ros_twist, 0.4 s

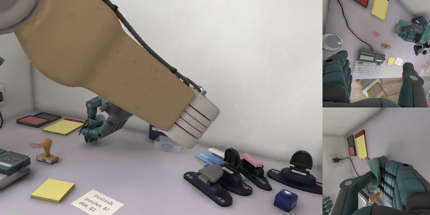R 585 -468 82, 55 44 -71, -56 -43 -71, 0, tips 0 -12 176, 43 9 182, 14 9 182, -14 9 182, -43 9 182. L 598 -119 270, -15 -40 -90, -40 -81 42, 156, tips 0 97 180, 43 -93 183, 14 -93 183, -14 -93 183, -43 -93 183. Camera -293 -282 426, 86 -43 -29, -43 -90 7

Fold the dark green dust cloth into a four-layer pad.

right_twist: {linear: {x: -0.060, y: -0.050, z: -0.062}, angular: {x: 0.01, y: -0.01, z: 0.00}}
right_gripper: {position: 0.000}
right_thumb: {thumb_x: 0.000, thumb_y: 0.000, thumb_z: 0.000}
right_index: {index_x: 0.000, index_y: 0.000, index_z: 0.000}
right_middle: {middle_x: 0.000, middle_y: 0.000, middle_z: 0.000}
right_ring: {ring_x: 0.000, ring_y: 0.000, ring_z: 0.000}
right_little: {little_x: 0.000, little_y: 0.000, little_z: 0.000}
left_twist: {linear: {x: 0.000, y: 0.000, z: 0.000}, angular: {x: 0.00, y: 0.00, z: 0.00}}
left_gripper: {position: 0.156}
left_thumb: {thumb_x: 0.000, thumb_y: 0.000, thumb_z: 0.000}
left_index: {index_x: 0.000, index_y: 0.000, index_z: 0.000}
left_middle: {middle_x: 0.000, middle_y: 0.000, middle_z: 0.000}
left_ring: {ring_x: 0.000, ring_y: 0.000, ring_z: 0.000}
left_little: {little_x: 0.000, little_y: 0.000, little_z: 0.000}
